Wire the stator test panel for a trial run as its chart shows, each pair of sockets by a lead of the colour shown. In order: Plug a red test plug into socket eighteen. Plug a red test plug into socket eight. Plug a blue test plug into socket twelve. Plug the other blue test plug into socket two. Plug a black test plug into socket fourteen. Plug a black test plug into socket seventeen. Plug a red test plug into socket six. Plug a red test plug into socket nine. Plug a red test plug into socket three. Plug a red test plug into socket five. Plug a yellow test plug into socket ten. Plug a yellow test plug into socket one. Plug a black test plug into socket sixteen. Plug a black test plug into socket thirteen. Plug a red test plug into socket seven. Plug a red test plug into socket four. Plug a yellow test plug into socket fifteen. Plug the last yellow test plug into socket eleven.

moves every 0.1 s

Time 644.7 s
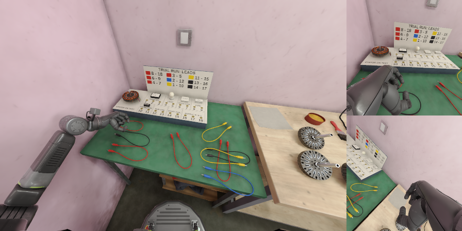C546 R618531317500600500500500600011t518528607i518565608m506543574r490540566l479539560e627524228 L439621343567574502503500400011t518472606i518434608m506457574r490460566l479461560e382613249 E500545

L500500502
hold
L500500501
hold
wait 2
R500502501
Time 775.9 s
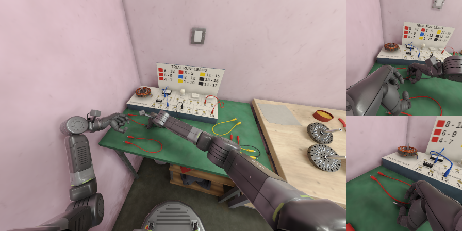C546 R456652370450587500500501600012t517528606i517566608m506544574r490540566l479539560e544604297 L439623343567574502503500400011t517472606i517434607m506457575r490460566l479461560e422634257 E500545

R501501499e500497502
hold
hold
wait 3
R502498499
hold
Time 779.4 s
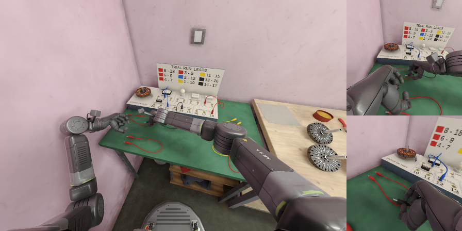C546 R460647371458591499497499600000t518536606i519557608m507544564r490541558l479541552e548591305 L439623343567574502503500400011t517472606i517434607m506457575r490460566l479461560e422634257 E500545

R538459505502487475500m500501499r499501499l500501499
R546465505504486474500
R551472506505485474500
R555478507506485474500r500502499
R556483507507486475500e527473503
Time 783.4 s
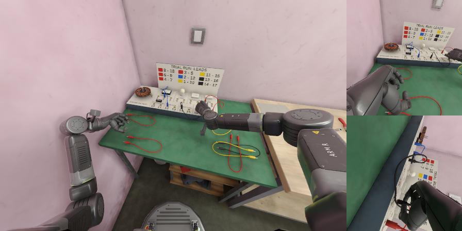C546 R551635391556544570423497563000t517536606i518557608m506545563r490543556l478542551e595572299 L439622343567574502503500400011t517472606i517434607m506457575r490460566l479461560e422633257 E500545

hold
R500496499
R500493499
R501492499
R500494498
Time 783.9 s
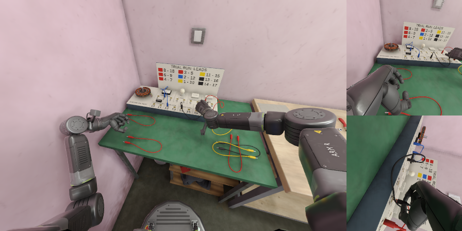C546 R551633391556544570423497563000t517536606i519557608m506545563r490543556l478542551e595571298 L439622343567574502503500400011t517472606i517434607m506457575r490460566l479461560e422633257 E500545

hold
R501499499
R504500498
R508500497
R511500496 L500499499
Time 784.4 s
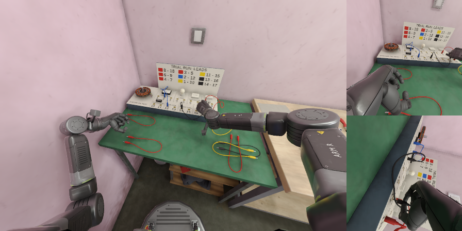C546 R553633390556544570423497563000t517536606i519557608m506545563r490543556l478542551e596571298 L439622343567574502503500400011t517472606i517434607m506457575r490460566l479461560e422633257 E500545

R511499495
R508499496
R505498497
R501495499
R498490500
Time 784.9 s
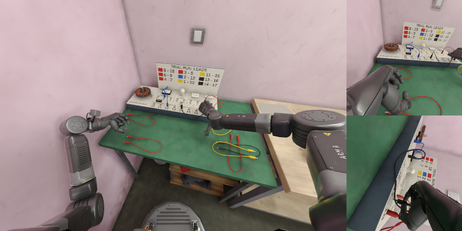C546 R556632390556544570423497563000t518536606i519557608m506545563r490543556l478542551e599571296 L439622343567574502503500400011t517472606i517434607m506457575r490460566l479461560e422633257 E500545

R495486501
R492486502
R489493503
R489501502e489501507
R493503501e492500505
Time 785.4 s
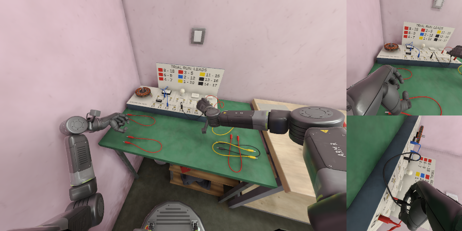C546 R552630391556544570423497564000t518536606i519557608m506545563r490543556l478542551e597569298 L439623343567574502503500400011t517472606i517434607m506457575r490460566l479461560e422634257 E500545

hold
hold
R500499499
hold
R497498500
R493495501
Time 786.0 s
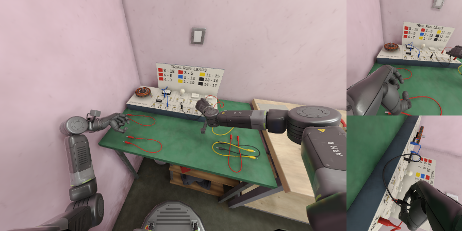C546 R551630391556544570423497563000t518536606i519557608m506545563r490543556l478542551e596569299 L439623343567574502503500400011t517472606i517434607m506457575r490460566l479461560e422634257 E500545

R486492502
R479490504
R474490505
R473492506
R475495505e480499510
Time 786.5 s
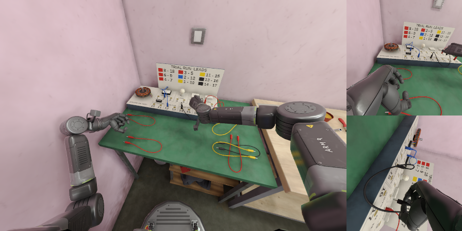C546 R540626394556544570423497563000t518536606i519557608m506545563r490543556l478542551e589568302 L439623343567574502503500400011t517472606i517434607m506457575r490460566l479461560e422633257 E500545

R480500503e484501507
R487502502e489502504
Re494502502
R499500500
hold
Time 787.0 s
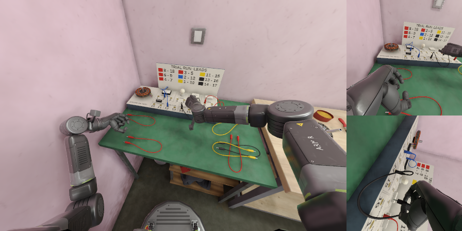C546 R535627395556544570423497564000t518536606i519557608m506545563r490543556l478542551e584569305 L439623343567574502503500400011t517472606i517434607m506457575r490460566l479461560e422633257 E500545

hold
hold
R502503500
R504508501
R507512502
R511512502
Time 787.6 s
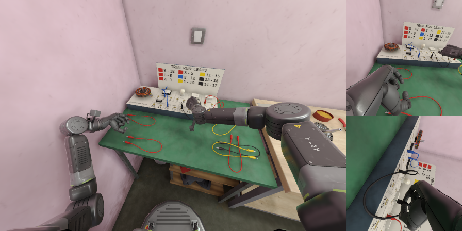C546 R537631396556544570423497564000t517536606i519557608m506545563r490543556l478542551e584571304 L439623343567574502503500400011t517472606i517434607m506457575r490460566l479461560e422634257 E500545

R515508501
R519505499
R522502496
R522500493e516496493
R520498491
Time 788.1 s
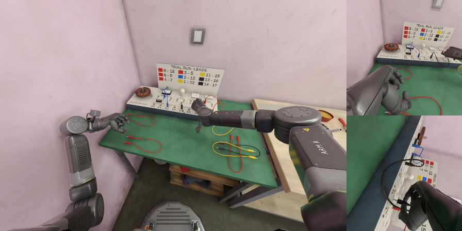C546 R546633395556544570423497563000t517536606i519557608m506545563r490543556l478542551e589572302 L439623343567574502503500400011t517472606i517434607m506457575r490460566l479461560e422634257 E500545

R517498490
R513500490
R510499492
R505499494
hold
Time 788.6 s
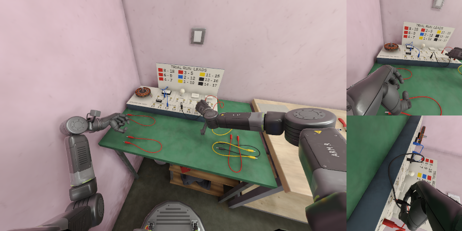C546 R551633391556544570423497563000t518536606i519557608m506545563r490543556l478542551e595571299 L439623343567574502503500400011t517472606i517434607m506457575r490460566l479461560e422634257 E500545

R500499498
hold
hold
R501498499497500504500
R501498499495500507500
R501501499496500506500
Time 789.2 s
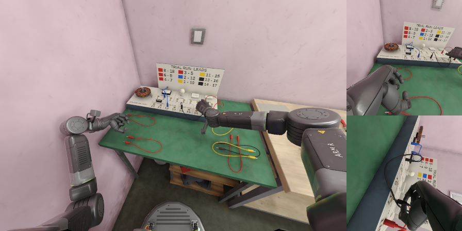C546 R552634391553550568423495564000t518536606i519557608m506545563r490543556l478542551e596570298 L439623343567574502503500400011t517472606i517434607m506457575r490460566l479461560e422634257 E500545

R500505499
R500505499
R499503499
R500503499
hold
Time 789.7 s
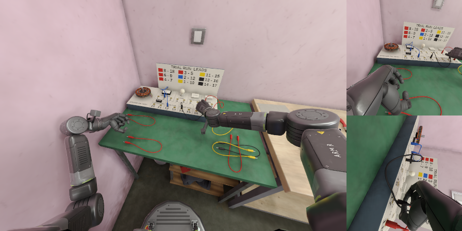C546 R552635392553551568423494564000t517536606i518557608m506545563r490543556l478542551e596571298 L439623343567574502503500400011t517472606i517434607m506457575r490460566l479461560e422634257 E500545

hold
R500499498t503509495
R500496499
R502495500
R502494502
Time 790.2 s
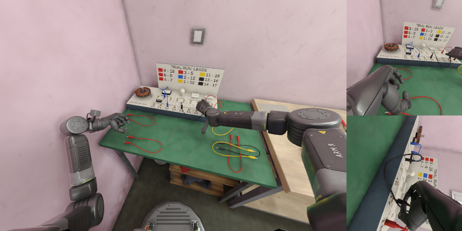C546 R552634391553551568423495564000t519536606i519557608m506545563r490543556l478542551e597571298 L439623343567574502503500400011t517472606i517434607m506457575r490460566l479461560e422633257 E500545

R502496501
R501498501
R501502500
R500505499
R500505499
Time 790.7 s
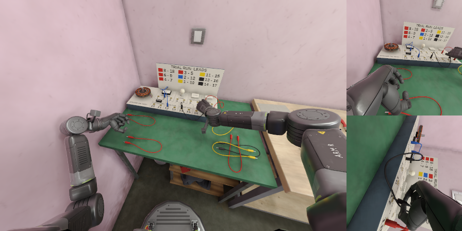C546 R552634392553551568423494564000t518536606i519557608m506545563r490543556l478542551e597571298 L439623343567574502503500400011t517472606i517434607m506457575r490460566l479461560e422634257 E500545

R500503499
Re498498502
hold
R500503499
hold
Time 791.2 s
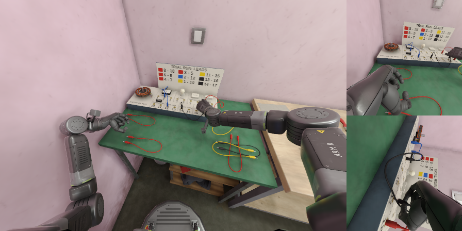C546 R552634393553551568423494564000t518536606i519557608m506545563r490543556l478542551e596570298 L439622343567574502503500400011t517472606i517434607m506457575r490460566l479461560e422633257 E500545

hold
R500500498
R500497498
R501495498
R501494499
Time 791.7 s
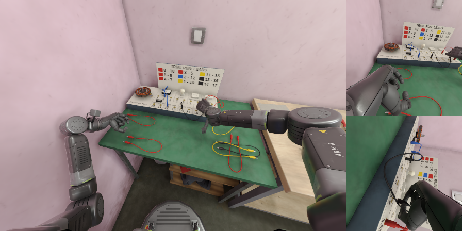C546 R552633392553551568423495564000t519536606i519557608m506545563r490543556l478542551e596570298 L439622343567574502503500400011t517472606i517434607m506457575r490460566l479461560e422633257 E500545

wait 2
R500498499
R500498499
hold
Rt500508496
hold
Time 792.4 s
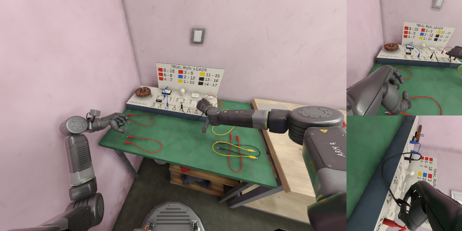C546 R552633392553551568423494564000t519536606i519557608m506545563r490543556l478542551e597569298 L439622343567574502503500400011t517472606i517434607m506457575r490460566l479461560e422633257 E500545

R500499498501500498500
R500499497503500494500
R500499497503500493500
hold
R500500499
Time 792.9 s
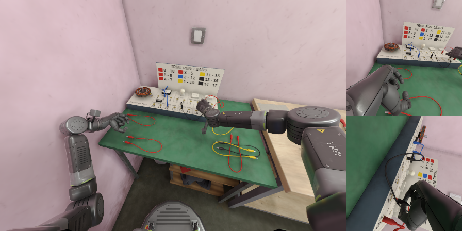C546 R553632391556545569423498563000t519536606i519557608m506545563r490543556l478542551e596570298 L439622343567574502503500400011t517472606i517434607m506457575r490460566l479461560e422633257 E500545

R500504499
R500506499
R500504500
R500502500
hold
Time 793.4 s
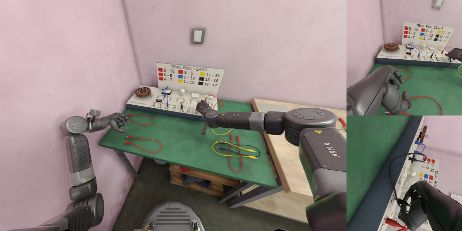C546 R553635392556545569423498564000t518536606i519557608m506545563r490543556l478542551e595571298 L439622343567574502503500400011t517472606i517434607m506457575r490460566l479461560e422633257 E500545

R500500498
hold
hold
R500501499t501510495i503488493
R500504499t502518489i504482487m500500501r500500501l500500501
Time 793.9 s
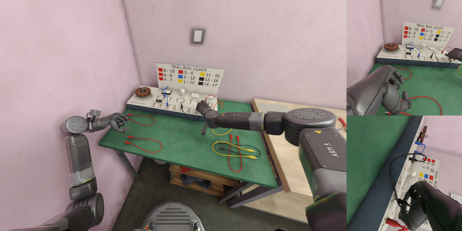C546 R553635392556545569423498564000t518536606i518557608m506545563r490543556l478542551e595571299 L439622343567574502503500400011t517472606i517434607m506457575r490460566l479461560e422633257 E500545

R501507499t503523485i506477483
R501510498m500500499
R501512497t503523485i506477482m500500499r500500499l501500499
R502517497
R503520497
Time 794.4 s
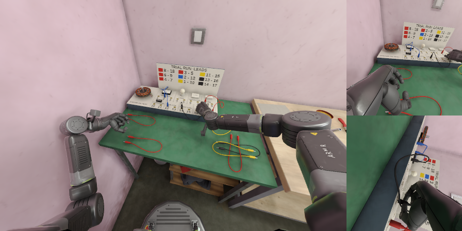C546 R553638392556545570423497563000t516537605i518557608m507545563r490543556l478542551e595574299 L439622343567574502503500400011t517472606i517434607m506457575r490460566l479461560e422633258 E500545

R504522496
R505521496e497508500
R505522496
R505521497
hold
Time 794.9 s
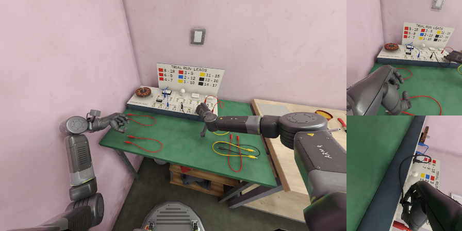C546 R553639393556544570423496564000t512538604i518558608m507545563r490543556l479542551e594575300 L439622343567574502503500400011t517472606i517434607m506457575r490460566l479461560e422634258 E500545

hold
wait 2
R503507499
R501496500t506517490i504481487
R501494500t502506497i501493496
R501495500t499500499i500501500
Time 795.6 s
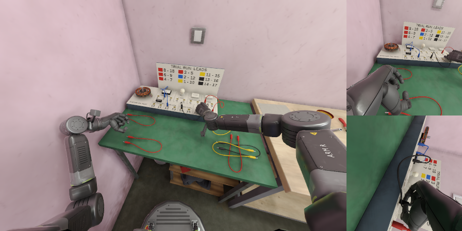C546 R552639391556546569423498563000t513537605i518557608m507545563r490543556l479542551e594574298 L439622343567574502503500400011t517472606i517434607m506457575r490460566l479461560e422633257 E500545

Rt499499499
Rt499498500i500502500
Rt499497501
Rt498496500i499503499
Rt499497500
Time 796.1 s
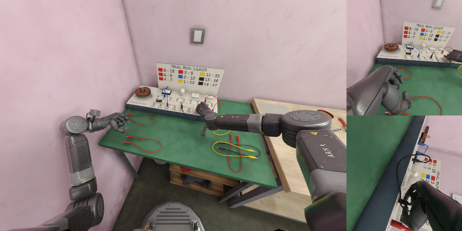C546 R553638392556545569423498564006t512533605i518561608m507545563r490543556l479542551e594573298 L439622343567574502503500400011t517472606i517434607m506457575r490460566l479461560e422633257 E500545

Rt500500499i500503500m500500501
Rt503500501m500499505r500498503l501498503
Rt504497502i499503500m500498507r500498506l500498505
R497496495t504496502i499503500m500499507r500499504l500499504
R494492491499500501500m500500506r500500502l500499505
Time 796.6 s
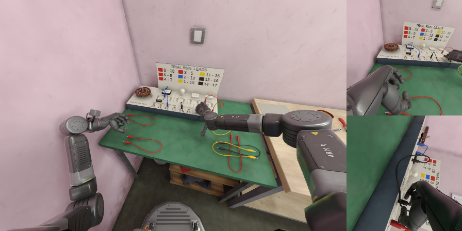C546 R552637391556545569423498564010t516529606i517566608m507543571r490541561l478540555e595573298 L439622343567574502503500400011t517472606i517434607m506457575r490460566l479461560e422633257 E500545

R491487487496503504500t502495500i500504499r500500502
R490484485491506508500t501497500i500502499m500500503l500500504
R490481483486509512500t500494501i499505500r500500502l500500502e501476503
R492481482483512516500t500497500i500502500r500500502
R494480481482513518500t499494500i499506500r500500502
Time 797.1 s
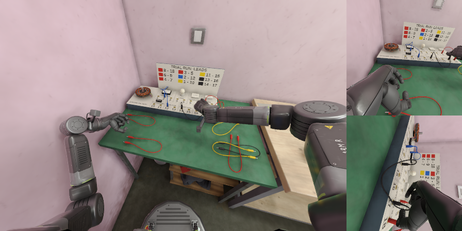C546 R547631382553568551433498574019t517523607i517571608m507543574r490541564l478539559e596565299 L439622343567574502503500400011t517472606i517434607m506457575r490460566l479461560e422633257 E500545

R496481480482513520500t500498500i500502500r500500502
R499482479483512521500t499494500i499506500
R501483478484513521500t500498500i500502500
R504484478486513522500t499494502i499506502
R506486477486513523500e519492485
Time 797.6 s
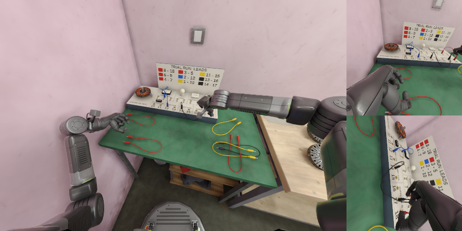C546 R547623371531593519451498587030t516516608i516578609m506543574r490541565l478539560e603558294 L439623343567574502503500400011t517472606i517434607m506457575r490460566l479461560e422633257 E500545

R508489476487513523500
R508490476488513523500t500501498i500498498
R509493475490513524500t500505500i500495499m500500499l501500499
R510493475491512524500t500502499i500498499m500501500l501500500
R511494474492512525500t500503499i500499499
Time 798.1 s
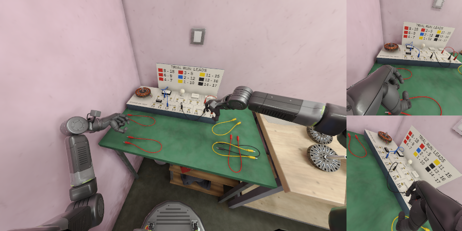C546 R549620359493600499472499596028t515517608i516576608m506544574r490541565l479539559e615559283 L439623343567574502503500400011t517472606i517434607m506457575r490460566l479461560e422634257 E500545

R512495474493513526500t501507497i501493497m500500498r500500499l500501499
R512497474494513526500t500499500i500497500m499500500r500499501l500500501
R512498475495512526500t501503500i500496501m500500501l500500501
R511501475496512526500i500497501l500500501
R511504477497512525500i501495500
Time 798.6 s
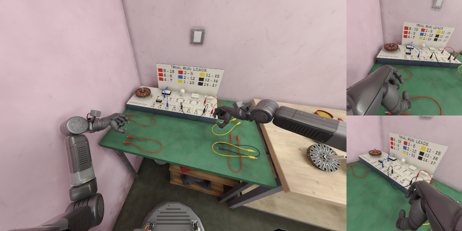C546 R553619346450586497494499600020t517522606i517570608m506544574r490540566l479539560e626563264 L439623343567574502503500400011t517472606i517434607m506457575r490460566l479461560e422634257 E500545

R509507481498511522500t501502500i501495500
R506509486500508517500t500504500
R502508492500505510500
R500505497t501504500
Rt500501499i500497499m500500499r500500499l500500499
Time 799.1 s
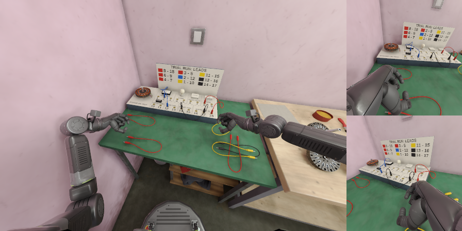C546 R555622342433574503504500600013t517527606i518566608m507544575r490540566l479539560e630565255 L439623343567574502503500400011t517472606i517434607m506457575r490460566l479461560e422634257 E500545

Rt501506498i501492497m500500497r500500498l500500498
Rt500499500i500499500m500499500r500501500l501500500
Rt500500501i499503501m500500501l500500501
Rr500500501l500500501
hold
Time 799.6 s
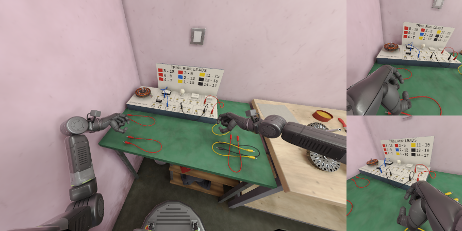C546 R555622342433574503504500600012t517528607i517565608m507544574r490540566l479539560e630565255 L439623343567574502503500400011t517472606i517434607m506457575r490460566l479461560e422634257 E500545

Ri500501500
R498499500
hold
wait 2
B500499500
B498492500
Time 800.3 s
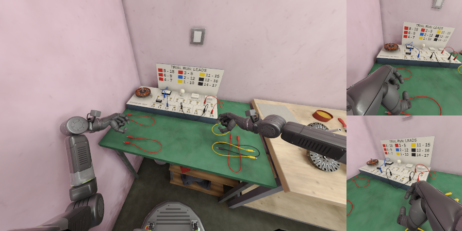C546 R555622342433574503504500600012t517528607i518566608m507544574r490540566l479539560e630565255 L439623343567574502503500400011t517472606i517434607m506457575r490460566l479461560e422634257 E500545

B494478501
B491465502
B489456502
B488455502
B489460501
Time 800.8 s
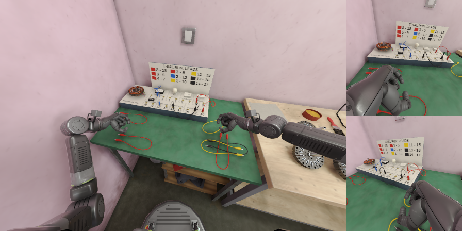C546 R555623342433574503504500600012t517528607i518566608m507544574r490540566l479539560e629565255 L439623343567574502503500400011t517472606i517434607m506457575r490460566l479461560e421634257 E500545

B493473501
B497488501
hold
hold
hold
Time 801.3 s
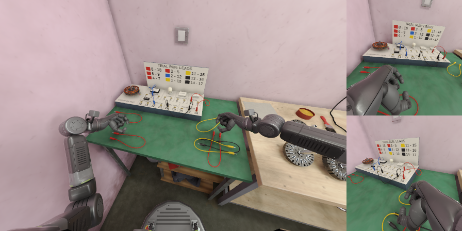C546 R554622342434575503504500600012t517528607i518566608m507544574r490540566l479539560e630565255 L438623343567574502503500400011t517472606i517434607m506457575r490460566l479461560e422633257 E500545

hold
hold
R502500499
hold
hold
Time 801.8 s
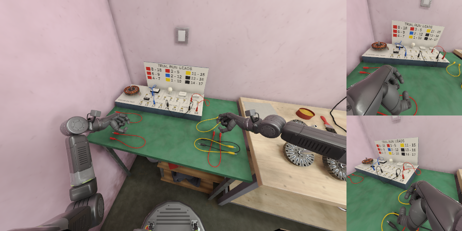C546 R555623342433574503504500600012t517528607i518566608m507544574r490540566l479539560e629565255 L439623343567574502503500400011t517472606i517434607m506457575r490460566l479461560e421634257 E500545

L491497503500493500500
L485495505499486501500e494500494
L482492506499478501500e492501490
L482492505499472502500
L482492505499469502500e503504492
